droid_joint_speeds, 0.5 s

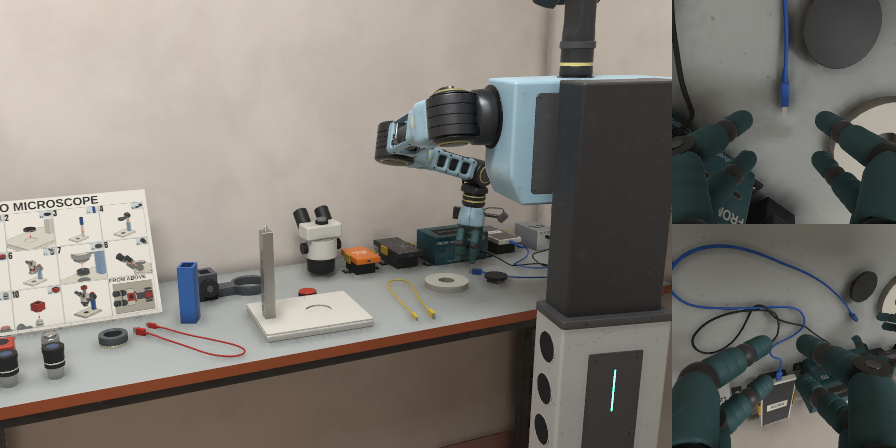R joints 16 31 -7 109 57 -101 -81, 464 -217 156, 12 41 -91, -29 89 36, 17, tips 18 -16 131, 19 17 131, -19 17 131, -19 -17 131. L joints 73 14 -101 77 74 -74 38, 481 40 55, 3 6 -100, -87 49 0, 47, tips 18 31 131, 19 -32 131, -19 -31 131, -19 31 131. Torso joints 751. Base. Camera -1223 687 607, 95 -17 -25, -17 -98 -1

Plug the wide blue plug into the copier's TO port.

[0.00, 0.00, 0.00, 0.00, 0.00, 0.00, 0.00, 0.84, 0.000, 0.000, 0.000, 0.000, 0.000, 0.000, 0.000, 0.000, 0.000, 0.000, 0.000, 0.000, -0.09, -0.06, -0.03, -0.12, -0.05, 0.07, -0.03, 0.73, 0.000, -0.018, 0.000, 0.000, 0.017, -0.001, 0.000, 0.016, 0.000, 0.000, -0.016, 0.000, 0.000, 0.000, 0.000, 0.000]
